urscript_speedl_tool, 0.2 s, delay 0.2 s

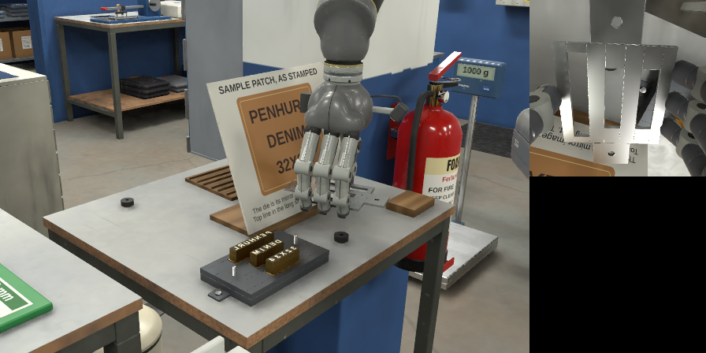R 119 350 874, -1 100 -2, -41 -2 -91, 95, tips 0 -64 176, 30 54 178, 0 54 178, -30 54 178. Base. Camera 446, 0 35 94, 100 -1 0

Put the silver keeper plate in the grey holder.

speedl(in_tool([-0.043, 0.072, 0.004, 0.01, 0.01, -0.72]), a=5)
rq_move(121)
set_thumb([0.000, 0.000, 0.000])
set_index([0.000, 0.000, 0.000])
set_middle([0.000, 0.000, 0.000])
set_ring([0.000, 0.000, 0.000])
set_base([0.000, 0.000, 0.00])
